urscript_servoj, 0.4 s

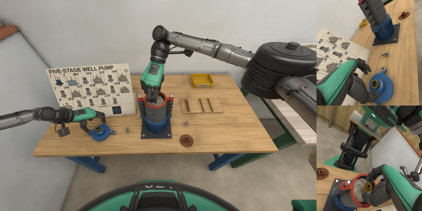R joints 88 11 -91 60 123 -98 -109, 447 11 252, 0 2 -100, -93 36 1, 34, tips 15 22 125, 23 71 125, 6 71 125, -10 40 66, -21 39 60. L joints 70 82 -103 106 101 -24 -36, 397 318 84, -1 0 -100, -71 70 0, 61, tips 15 -9 124, 24 -85 125, 6 -85 125, -10 -40 66, -21 -39 60. Torso joints 333. Base. Head 0 49. Camera 98 0 623, 62 0 -78, 0 -100 0
servoj([1.5352, 0.1866, -1.5891, 1.0473, 2.1412, -1.7055, -1.8951]) # right
rq_move(164) # right
set_thumb([0.015, 0.022, 0.125]) # right
set_index([0.023, 0.071, 0.125]) # right
set_middle([0.006, 0.071, 0.125]) # right
set_ring([-0.010, 0.040, 0.066]) # right
set_little([-0.021, 0.039, 0.060]) # right
servoj([1.2176, 1.4396, -1.7928, 1.8552, 1.7640, -0.4157, -0.6356]) # left
rq_move(94) # left
set_thumb([0.015, -0.009, 0.124]) # left
set_index([0.024, -0.085, 0.125]) # left
set_middle([0.006, -0.085, 0.125]) # left
set_ring([-0.010, -0.040, 0.066]) # left
set_little([-0.021, -0.039, 0.060]) # left
set_torso([0.333])
set_base([0.000, 0.000, 0.0000])
set_head([0.0008, 0.8501])

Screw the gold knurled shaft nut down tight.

servoj([1.6189, -0.0775, -1.7579, 0.8409, 2.0008, -2.0066, -2.6378]) # right
rq_move(185) # right
set_thumb([0.015, 0.027, 0.124]) # right
set_index([0.023, 0.068, 0.125]) # right
set_middle([0.007, 0.067, 0.125]) # right
set_ring([-0.010, 0.040, 0.065]) # right
set_little([-0.021, 0.039, 0.059]) # right
servoj([1.2191, 1.4408, -1.7927, 1.8581, 1.7592, -0.4167, -0.6300]) # left
rq_move(93) # left
set_thumb([0.015, -0.009, 0.125]) # left
set_middle([0.006, -0.085, 0.126]) # left
set_base([0.000, 0.000, -0.0002])
